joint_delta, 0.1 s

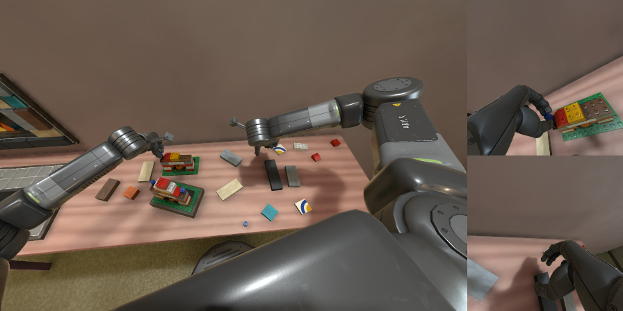R joints 83 49 -112 113 -136 89 -51, 431 -285 107, 0 1 -100, 58 -82 -1, 43, tips 15 18 124, 24 76 125, 6 75 125, -10 41 65, -21 39 60. L joints 61 34 -76 96 33 -67 60, 542 116 124, 3 -1 -100, -100 9 -3, 11, tips 15 -33 125, 23 -58 126, 6 -61 125, -10 -40 65, -21 -39 58. Torso joints 380. Base. Head -20 54. Camera 62 -26 662, 55 -20 -81, -34 -94 0

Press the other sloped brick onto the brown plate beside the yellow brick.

R487570490495485479503499t500499500i500500500m500500500r500500500l500500500 L499501500500499502500499t500499500i500502499m500500500r500500500l500500500 B500500500
